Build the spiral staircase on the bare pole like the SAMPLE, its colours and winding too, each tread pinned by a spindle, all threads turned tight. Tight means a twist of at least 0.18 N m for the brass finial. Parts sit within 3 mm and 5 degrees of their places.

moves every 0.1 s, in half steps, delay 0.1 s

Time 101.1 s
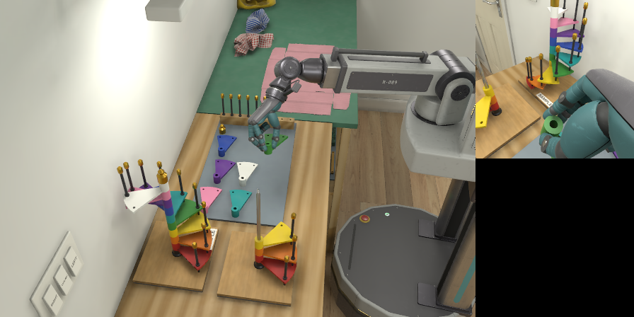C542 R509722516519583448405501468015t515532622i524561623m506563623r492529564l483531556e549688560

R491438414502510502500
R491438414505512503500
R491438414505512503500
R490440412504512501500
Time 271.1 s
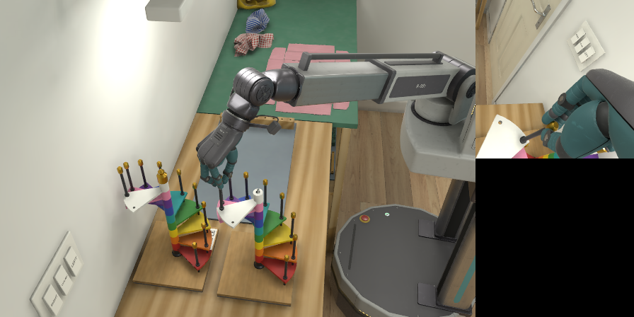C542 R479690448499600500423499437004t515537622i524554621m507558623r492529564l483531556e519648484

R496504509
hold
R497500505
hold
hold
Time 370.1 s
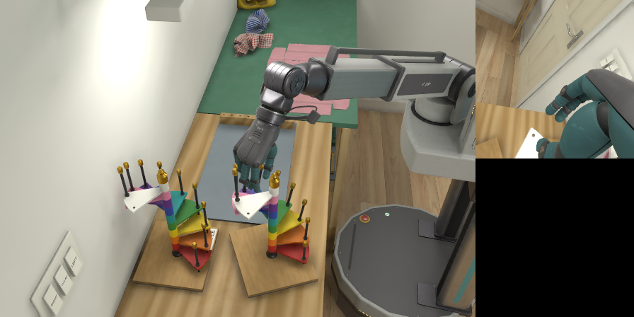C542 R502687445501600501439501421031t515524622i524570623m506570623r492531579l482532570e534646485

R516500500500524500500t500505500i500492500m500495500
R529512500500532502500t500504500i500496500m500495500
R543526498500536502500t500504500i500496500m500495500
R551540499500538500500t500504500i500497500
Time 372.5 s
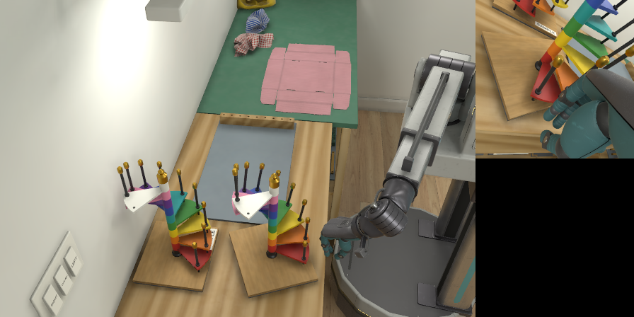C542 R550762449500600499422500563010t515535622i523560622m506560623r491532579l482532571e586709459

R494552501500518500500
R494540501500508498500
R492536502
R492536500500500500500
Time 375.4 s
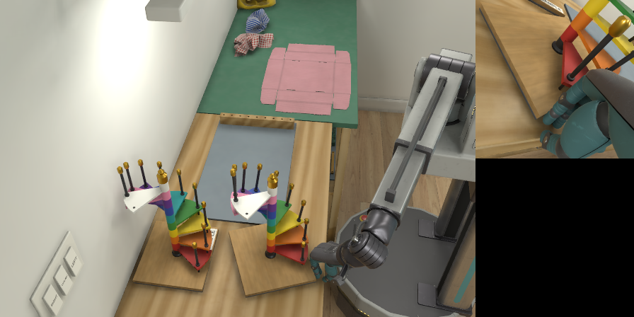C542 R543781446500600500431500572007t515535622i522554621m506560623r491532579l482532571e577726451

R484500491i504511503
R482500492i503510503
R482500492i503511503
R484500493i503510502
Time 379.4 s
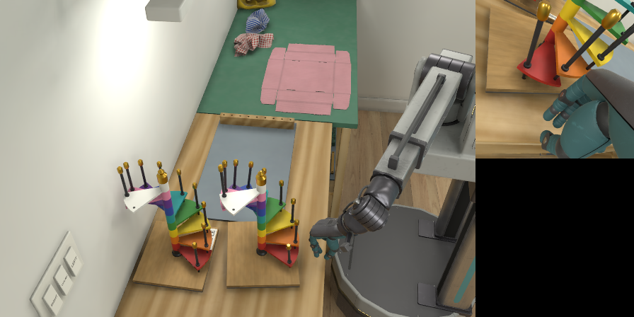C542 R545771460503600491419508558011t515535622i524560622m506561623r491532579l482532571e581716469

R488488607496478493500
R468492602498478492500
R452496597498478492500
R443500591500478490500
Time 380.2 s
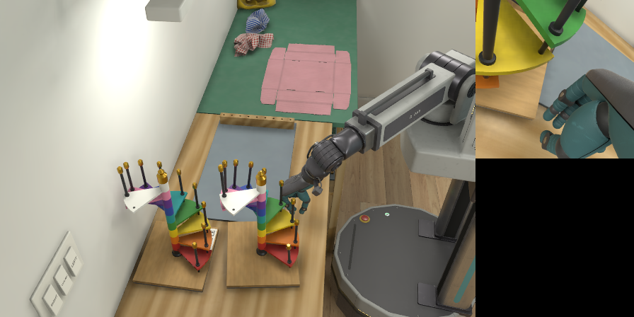C542 R529771498519598492407521529011t515535622i524560622m506560623r491532579l482532571e568713512

R491532504
R497532497
R499530494
R499520496
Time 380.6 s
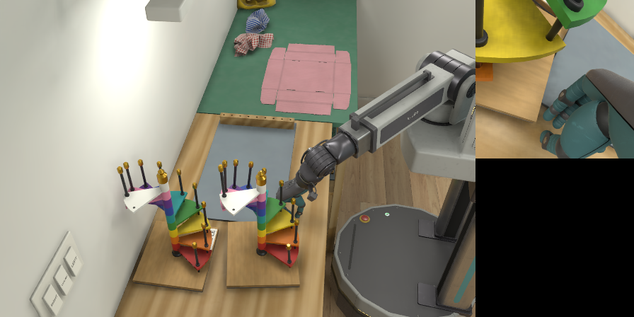C542 R528777499521598494406522526011t515535622i524560622m506560623r491532579l482532571e564718513

R500508500
hold
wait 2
R498498498
R497500495
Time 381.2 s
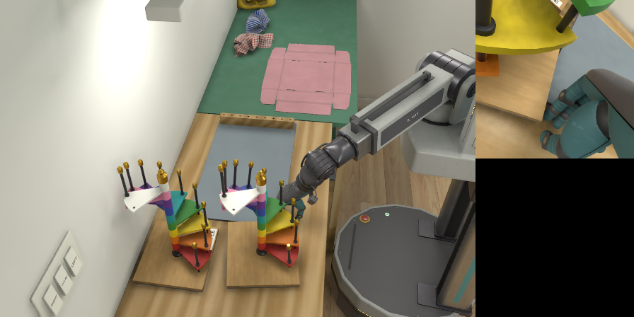C542 R528780498521598494406522526011t515535622i524560622m506560623r491532579l482532571e565721513

R496500491500502502500
R496500491
R496500491
R495500489
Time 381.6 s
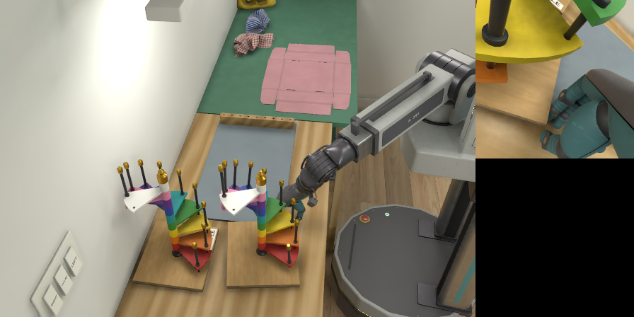C542 R527780496520598494406521527010t515535622i523560622m506560623r491532579l482532571e564721511

R497500486
R496500484
R496500482
R496500480
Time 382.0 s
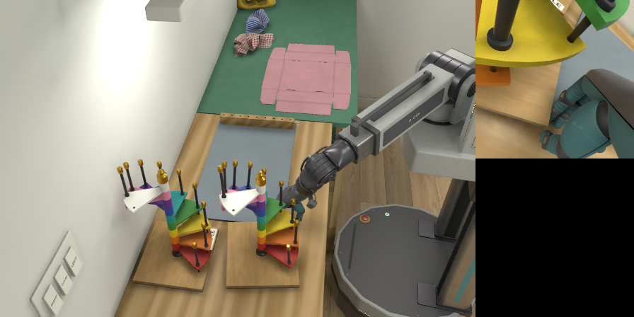C542 R527780495520598494406520528010t515535622i522559622m506560623r491532579l482532571e564721509

R498498480i502502500
R496498480
R496498484i502499500
R496498484i502497500
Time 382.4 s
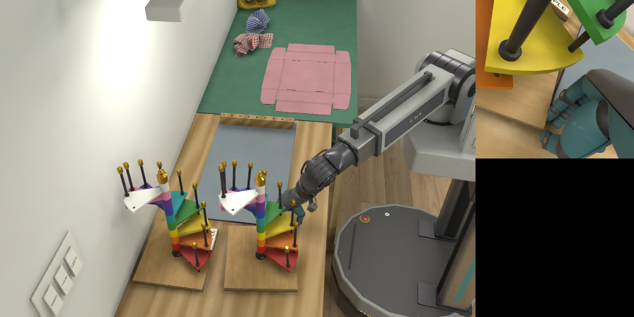C542 R527780492520598495406521528010t515535622i523560622m506560623r491532579l482532571e563721506

R496498482i501496499
R496498480i501495499
R496498480i501496499
R496496480i501496499
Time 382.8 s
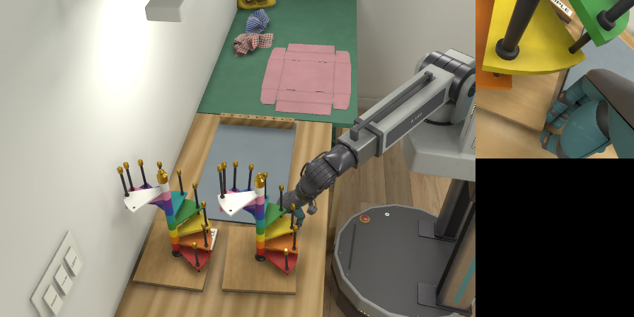C542 R527780490520598495406521528009t515535622i523557621m506560623r491532579l482532571e563721504

R496496482
R496496482
R494496483
R494496483m500501500
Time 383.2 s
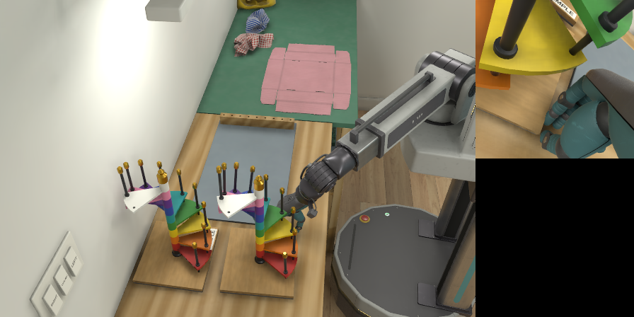C542 R526781488520598495406521528007t515535622i523553621m506559623r491532579l482532571e562721502

R495496485i500501500
Ri500502500
Ri500503501
Ri501502501
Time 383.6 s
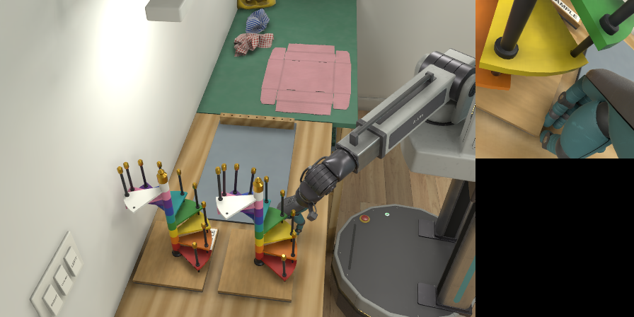C542 R526781485520598495406521528006t515535622i523551620m506560623r491532579l482532571e562721500

hold
Ri501503501
hold
hold
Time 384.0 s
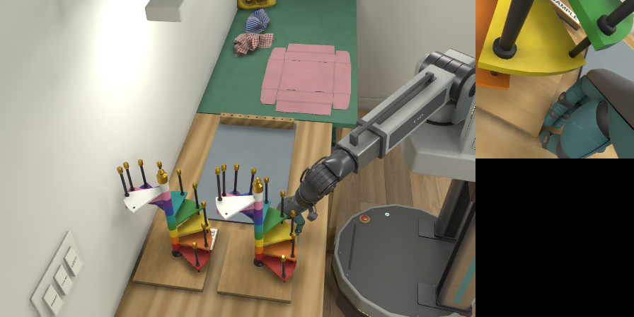C542 R526780484520598494406521527006t515535622i523552620m506560623r491532579l482532571e562721500

Ri500503501
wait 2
R506490519t500496500i501507502m500504500
R514476536500496500500t500492500i501513503m500508500
R518450541500486502500t500489500i501515502m500510500
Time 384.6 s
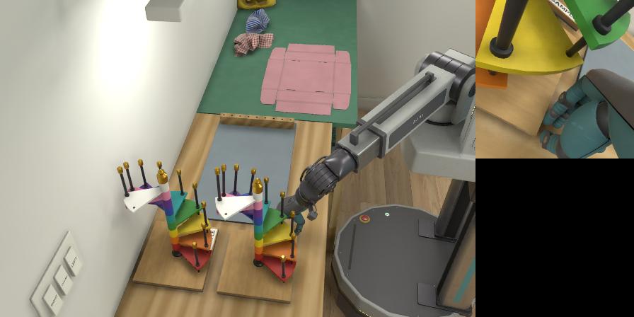C542 R526780486520598494406521527009t515534622i523556621m506561623r491532579l482532571e563720501

R516426533499478504500t500491500i500512501m500509500
R511406520499474506500i500507500m500505500
R503396505499474506500
R497392497499476504500
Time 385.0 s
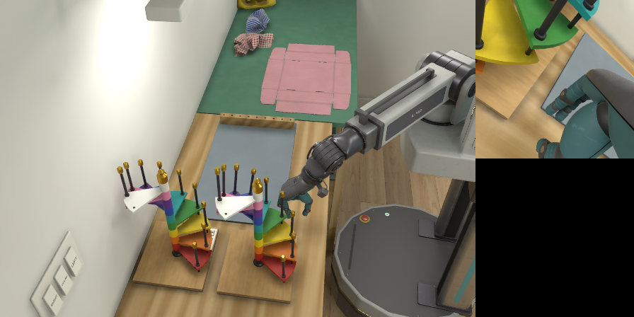C542 R529767492518598496403518516032t515524622i523571624m506572623r491532579l482532571e568709510

R492392494498478502500
R488392491498480502500
R485392487499480504500
R482394484499478504500
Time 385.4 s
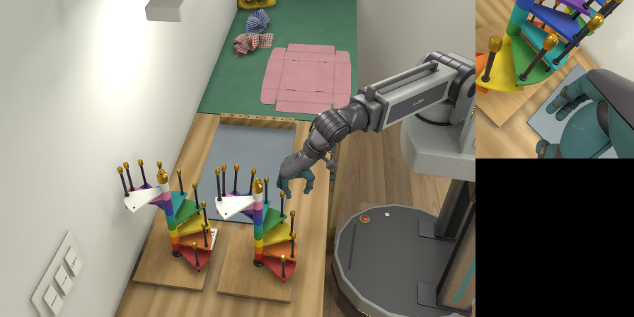C542 R528741491515599498401515497035t515523622i524573623m506573623r491532579l482532571e568691512

R480394482498478502500
R475396479498480502500
R471398474499480504500
R466402467499478504500
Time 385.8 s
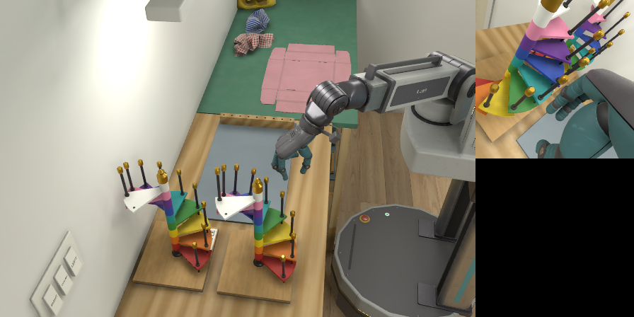C542 R525721487512599500402512483035t515523622i524573623m506573623r491532579l482532571e564672510

R461406462497478505500
R452414453497478505500
R448424444499478504500
R444440433499478504500
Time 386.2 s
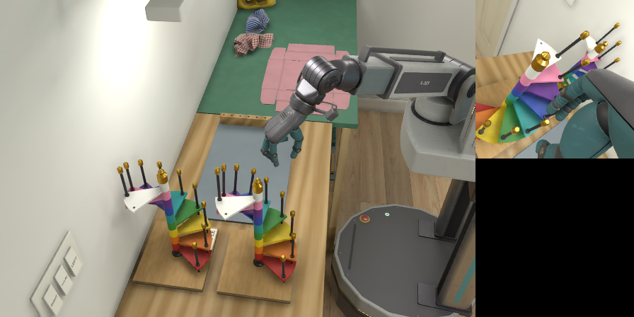C542 R516698478508600501406508466035t515523622i524573623m506573623r491532579l482532571e556656505

R442460427497476507500
R449492430497476507500
R460520441497480507500
R476534466497486507500
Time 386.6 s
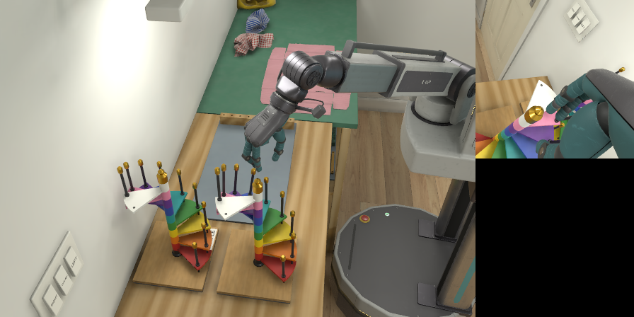C542 R505690462504600502414504450035t515523622i524573623m506573623r491532579l482532571e543648494

R491536490
R500522502
R500506502498498500500
R498502502
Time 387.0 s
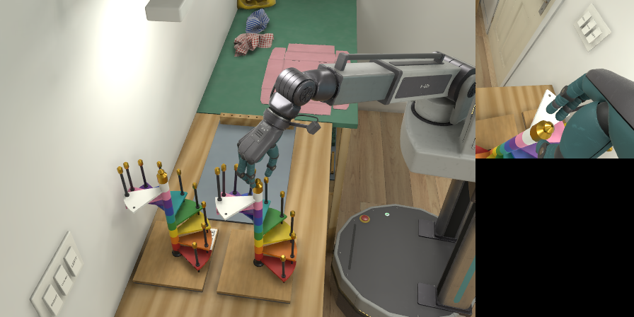C542 R502696458501600501417501444035t515523622i524573623m506573623r491532579l482532571e541654491

hold
hold
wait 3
R497500505
hold
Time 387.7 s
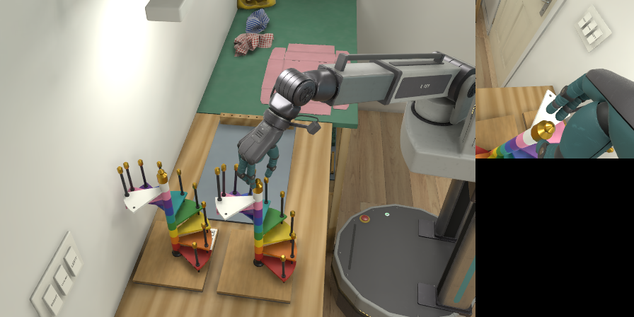C542 R502696457501600501418501443035t515523622i524573623m506573623r491532579l482532571e541654491

hold
hold
R498512500
R496526501498502500500
R494530501
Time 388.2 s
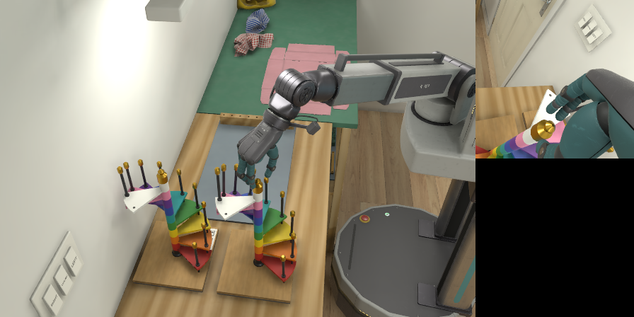C542 R502698457501600501417501443035t515523622i524573623m506573623r491532579l482532571e541655491

R494526501
R496516501
hold
hold
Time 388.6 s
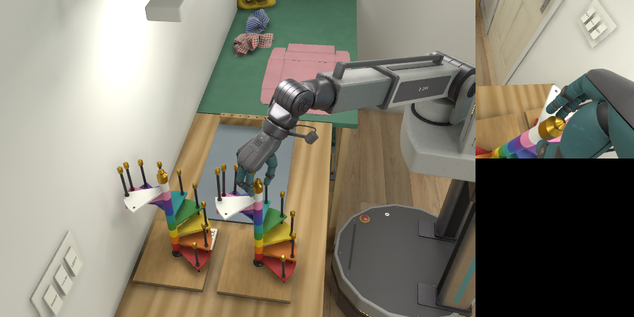C542 R501703457501600500417500444035t515523622i524573623m506573623r491532579l482532571e540660491

hold
Rt500504500i500493500m500497500
Rt500506500i500492500m500495500
Ri500491499
Rt500505500i500492499m500495500
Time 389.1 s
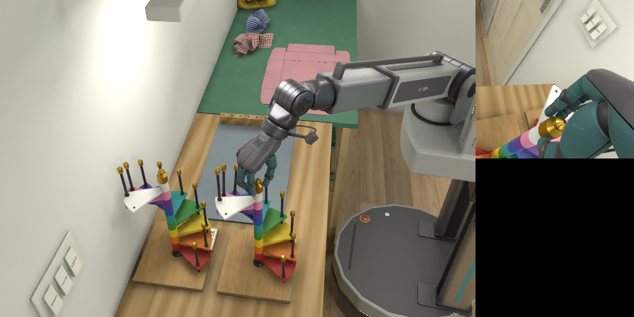C542 R501703457501600500417500444028t515526622i524567623m506570623r491532579l482532571e540660491

Rt500504500i500494499m500495500
Rt500499500i500501500m500495500
Rt500502499i499500500m500499500
Rt501510497i499496499m500497498r500499498l501500499
Rt502516495i499492498m500494497r500499496l501499496
Rl502499496
Rt502513496r500499496l502499496
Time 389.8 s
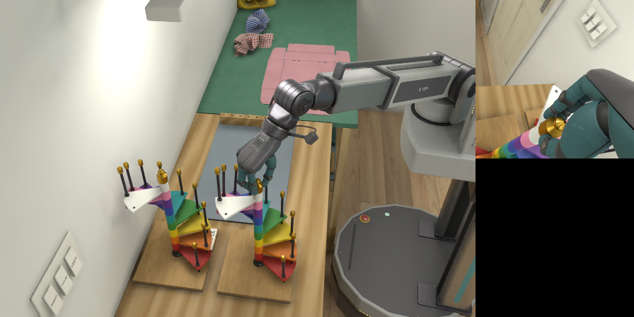C542 R501703457501600500417500444019t515530622i524562623m506565623r492531577l482532569e540660491

Rr500499496l502499496
Rr500499496l501499496
Rr500499496l501499496
Rr500499496l500500496
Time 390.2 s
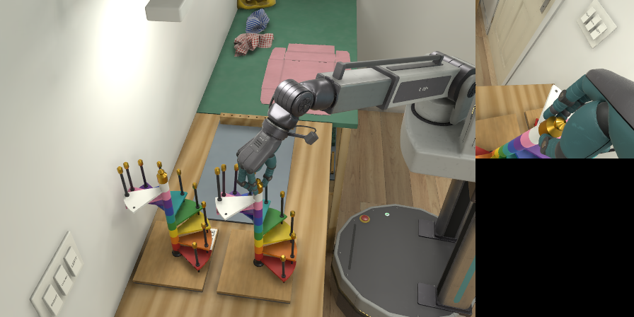C542 R501703457501600500417500444018t515530622i524562623m506565622r492530573l484530563e540660491

hold
Rr500499496l500500498
hold
Rr500500496l500501498
R498500502500506500500
R498500502500516500500r500500496
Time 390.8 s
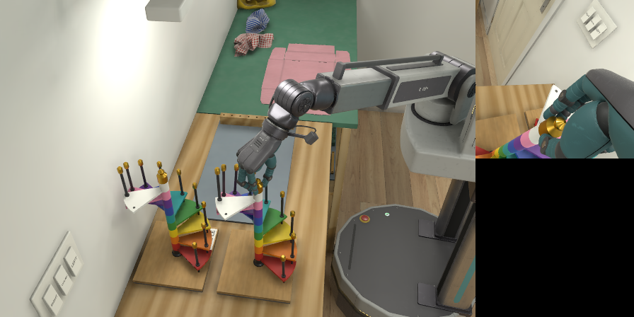C542 R501703457501600500417500444018t515530622i524562623m506565622r492529568l483530558e540660491

R498498502500522500500
R498498502500522500500
R498500502500522500500
R498500502500520500500
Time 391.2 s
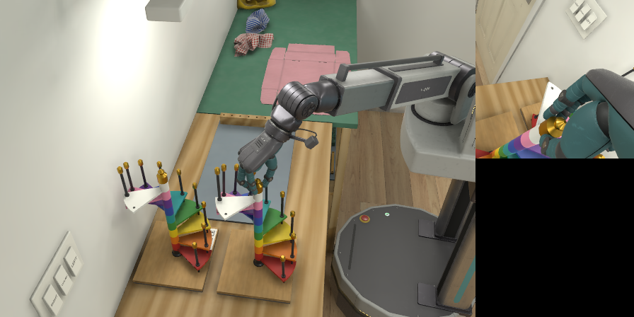C542 R501703457501600500410500456018t514530622i524562623m506565622r492529565l483531556e543660489

R498498502500514500500
hold
hold
R497498505500508500500t504515495i498493498m499492497
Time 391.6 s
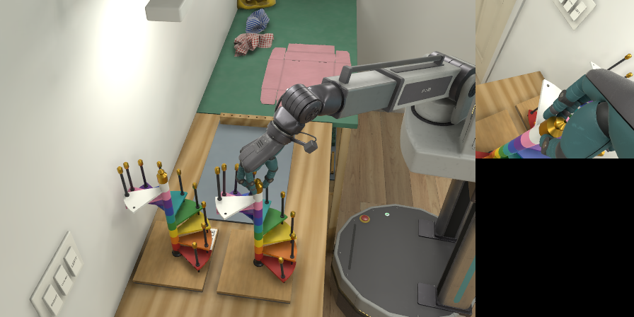C542 R501703457500600500406500466018t514530622i524562623m506565622r492529565l483531556e544660486

R497498505500516500500t504517494i498491498m499491497
R498500502500520500500t504515495i499492498m500493497r500500498
R498500502500520500500t503515495i499492498
R498498502500518500500
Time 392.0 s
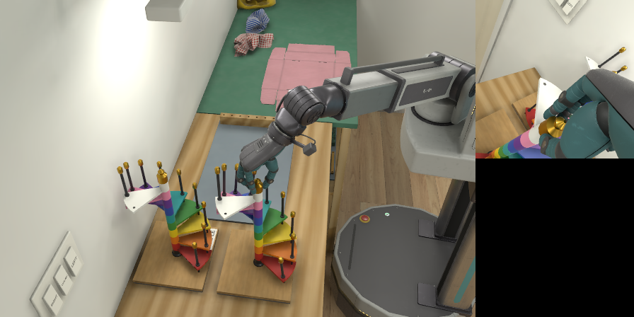C542 R501703457500600500403500475018t515531622i524562623m506564622r492529564l483531556e545660484

R498498502500518500500t503513496i498493498m500494498
R498500502500518500500
R497498505500518500500
R497498505500520500500t505515495m499492497
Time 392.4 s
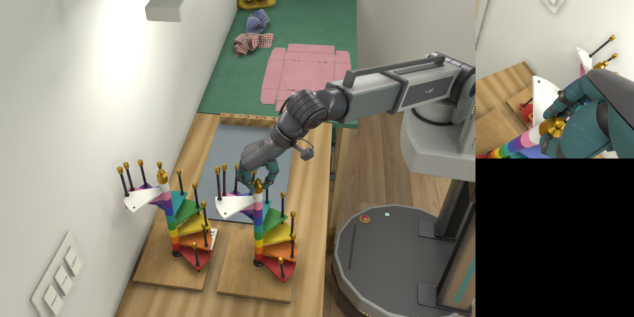C542 R501703457500600500401500489018t513530622i524561623m507565622r492529564l483531556e546660481

R499500504500520500500t506517494i498491498m499491497
R499500504500518500500t506519493i498490497
R497498505500518500500
R497498505500514500500t507518493m499490496
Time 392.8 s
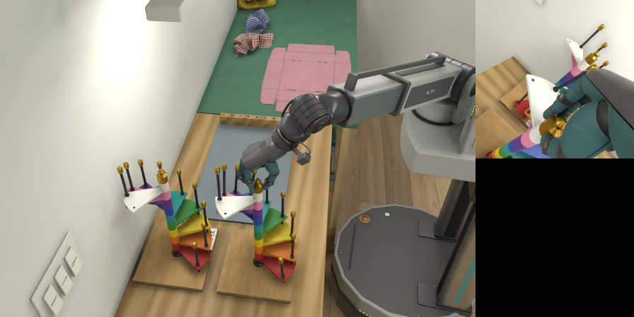C542 R501703457500600499400500502018t513531621i524562623m506565623r492529564l483531556e546660478

R497500505500510500500t508519493
R497498505500508500500
R497498507500508500500
R497498507500506500500t503517494
